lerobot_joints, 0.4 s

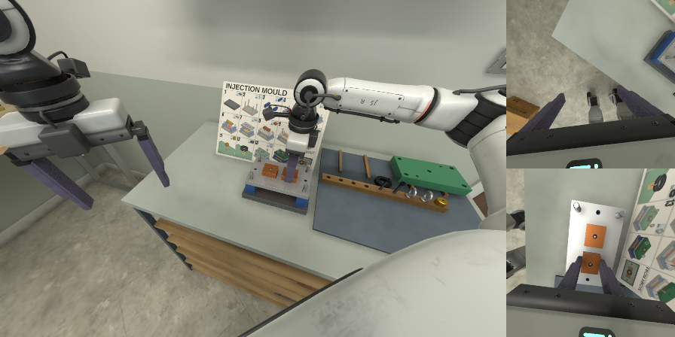R joints 92 60 -89 108 -89 91 0, 441 -287 102, 2 0 -100, 75 -66 1, 41. L joints 107 31 -87 98 107 -100 69, 435 116 224, 0 0 -100, 0 -100 0, 128. Torso joints 377. Base. Camera 144 -32 490, 65 -28 -70, -39 -92 0
{"right_j1.pos": 92.0, "right_j2.pos": 59.8, "right_j3.pos": -89.1, "right_j4.pos": 108.1, "right_j5.pos": -88.7, "right_j6.pos": 91.4, "right_j7.pos": -0.4, "right_grip.pos": 32, "left_j1.pos": 107.5, "left_j2.pos": 31.0, "left_j3.pos": -86.8, "left_j4.pos": 98.3, "left_j5.pos": 106.8, "left_j6.pos": -99.7, "left_j7.pos": 69.3, "left_grip.pos": 100, "t1.pos": 377.3, "forward.pos": 0.0, "left.pos": 0.0, "turn_left.pos": 0.0}

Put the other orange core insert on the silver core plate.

{"right_j1.pos": 91.0, "right_j2.pos": 59.5, "right_j3.pos": -89.7, "right_j4.pos": 107.6, "right_j5.pos": -89.3, "right_j6.pos": 90.5, "right_j7.pos": -0.6, "right_grip.pos": 24, "left_j1.pos": 107.5, "left_j2.pos": 30.7, "left_j3.pos": -86.8, "left_j4.pos": 97.8, "left_j5.pos": 106.8, "left_j6.pos": -99.8, "left_j7.pos": 69.0, "left_grip.pos": 100, "t1.pos": 376.5, "forward.pos": 0.0, "left.pos": 0.0, "turn_left.pos": 0.0}
